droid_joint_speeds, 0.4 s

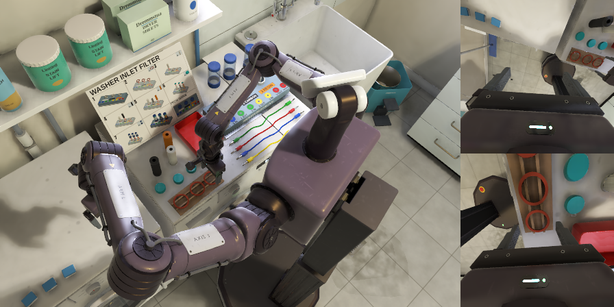R joints 87 9 -117 97 -63 -6 98, 386 0 59, 0 0 -100, 98 -20 0, 76. L joints -22 128 21 109 -71 30 129, 438 369 326, 0 0 -100, 0 -100 0, 110. Torso joints 851. Base. Camera -34 510 1320, 28 -43 -86, -79 -61 5

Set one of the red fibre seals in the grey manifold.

[-0.15, -0.05, -0.09, -0.16, 0.11, -0.08, -0.10, 0.31, 0.00, 0.00, 0.00, 0.00, 0.00, 0.00, 0.00, 0.00, 0.000, 0.000, 0.000, 0.000]
